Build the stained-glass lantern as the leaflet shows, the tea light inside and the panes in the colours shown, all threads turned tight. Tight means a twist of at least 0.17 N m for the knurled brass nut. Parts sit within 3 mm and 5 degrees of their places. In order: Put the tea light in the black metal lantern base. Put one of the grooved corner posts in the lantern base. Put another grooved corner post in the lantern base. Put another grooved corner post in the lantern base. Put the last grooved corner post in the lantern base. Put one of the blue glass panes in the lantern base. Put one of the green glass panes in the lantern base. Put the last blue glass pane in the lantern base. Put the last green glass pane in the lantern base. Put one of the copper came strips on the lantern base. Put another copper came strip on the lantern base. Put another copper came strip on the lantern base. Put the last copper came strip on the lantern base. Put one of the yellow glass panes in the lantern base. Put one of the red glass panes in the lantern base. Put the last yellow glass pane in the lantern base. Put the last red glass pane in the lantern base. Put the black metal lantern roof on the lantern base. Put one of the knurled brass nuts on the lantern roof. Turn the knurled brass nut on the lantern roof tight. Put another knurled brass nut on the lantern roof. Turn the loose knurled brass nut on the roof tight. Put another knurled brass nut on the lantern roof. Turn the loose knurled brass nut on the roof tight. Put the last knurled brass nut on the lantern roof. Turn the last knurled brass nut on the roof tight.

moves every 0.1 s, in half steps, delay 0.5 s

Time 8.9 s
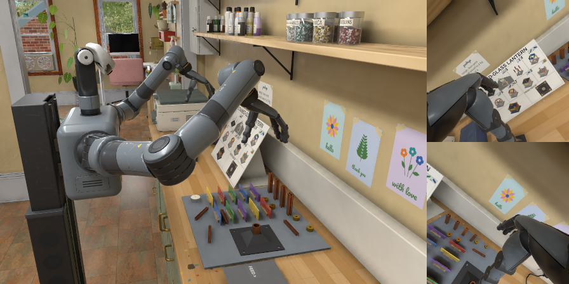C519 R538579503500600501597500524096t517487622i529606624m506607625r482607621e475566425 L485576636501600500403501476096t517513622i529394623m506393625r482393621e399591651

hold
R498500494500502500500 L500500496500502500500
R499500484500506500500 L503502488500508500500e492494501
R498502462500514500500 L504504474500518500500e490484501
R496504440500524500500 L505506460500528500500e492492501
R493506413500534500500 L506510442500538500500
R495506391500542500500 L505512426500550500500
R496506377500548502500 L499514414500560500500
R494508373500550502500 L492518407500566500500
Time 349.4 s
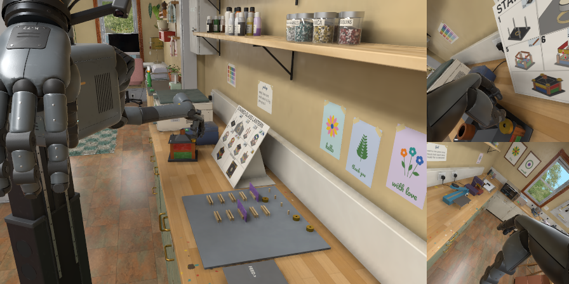C519 R459528333500600500518500402096t517487622i529606623m506607625r482607621e367498369 L481630663500600500452500412021t518470622i525432625m506432625r487460566e401582583

L469504512t494509501
R500498504 L473504522t494506500
L484504531t494502500
R500496504 L500502530t497498499
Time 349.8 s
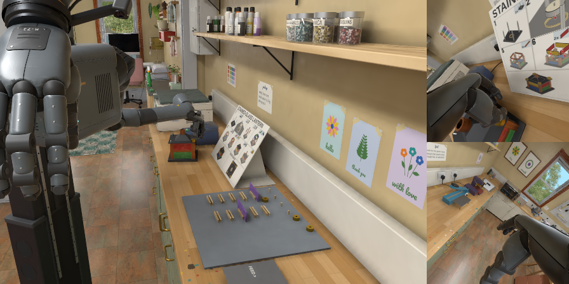C519 R459528333500600500518500402096t517487622i529606623m506607625r482607621e367498369 L480630659501600501452501412021t521469623i525432625m506432625r487460566e397583580

L513500523t500496500
L521498517t502495500
R498502496 L526498508t503495500
L530498498
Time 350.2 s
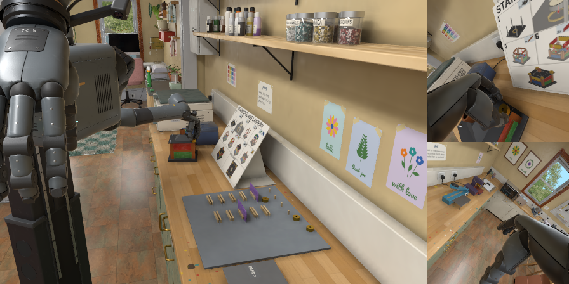C519 R459528333500600500518500402096t517487622i529606623m506607625r482607621e367499368 L474630661500600500453500412031t516480624i525432625m506432625r487460566e395582580

L529500486t504497500
L525500478t505500500
R502502496 L514500471t505503500
L502500470t503504500
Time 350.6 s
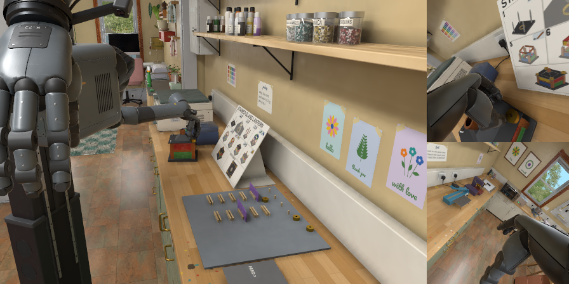C519 R459528333500600500518500402096t517487622i529606623m506607625r482607621e367498369 L477631666500600500453500412027t514476624i525432625m506432625r487460566e399581583

L486500475t501505501
R500500502 L475500484t499504501
L472502494t497502501
L472504502t496502500
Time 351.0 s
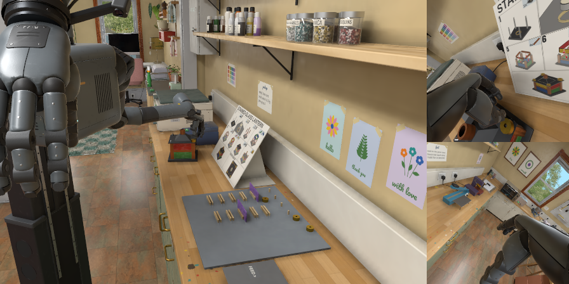C519 R459527334500600500518500402096t517487622i529606623m506607625r482607621e367498369 L481630664500600500452500412022t517470623i525432625m506432625r487460566e401583582

R500498502 L473504512t495501500
R500498502 L475504522e487488509
R500498504 L484504531t494498500
L496504534t496496499
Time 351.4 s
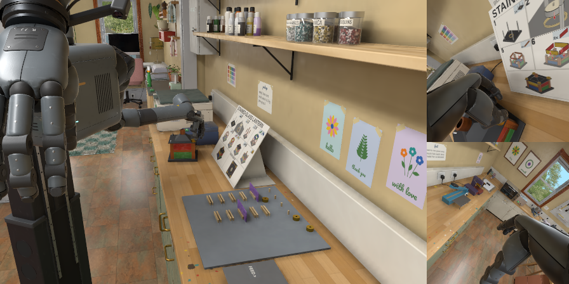C519 R458528333500600500518500402096t517487622i529606623m506607625r482607621e367499369 L479630658501600501452501412025t521473624i525432625m506432625r487460566e397583579

R500498504 L512502529t498495499
L523500519t501498500
L526498508t503499500
R498502496 L526496496t503500500
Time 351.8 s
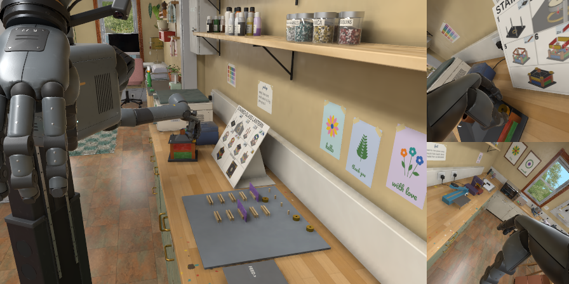C519 R459528333500600500518500402096t517487622i529606623m506607625r482607621e367499368 L474630661500600500453500412030t516479624i525432625m506432625r487460566e395582581

L527498486
L525500478t504502501
R500500498 L516500471t504505501
L502500468t503506501
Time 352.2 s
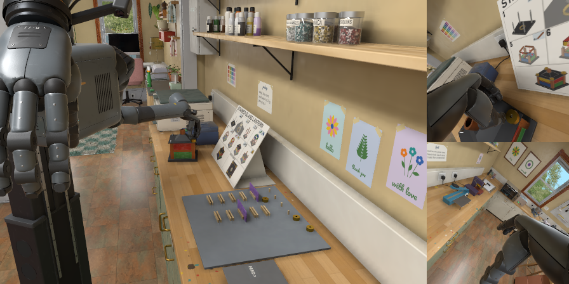C519 R459528334500600500518500402096t517487622i529606623m506607625r482607621e367499369 L476631666500600500453500412026t514474624i525432625m506432625r487460566e399581584

L486502473t502507501
R498500500 L475502480
R500498502 L470500492t498503501
L470502502
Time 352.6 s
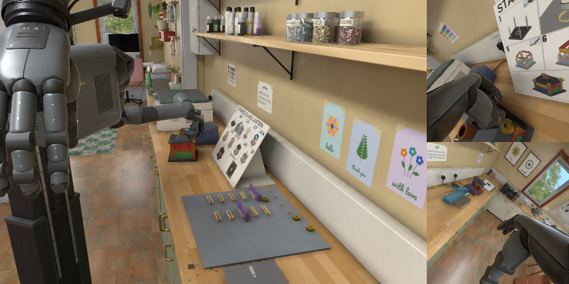C519 R459527334500600500518500402096t517487622i529606623m506607625r482607621e367498369 L482630663500600501452501412021t517470623i525432625m506432625r487460566e401582583

L475502512t497501500
R502500502 L481502521t496499500
L490502527t496497499
L498502530t497495499
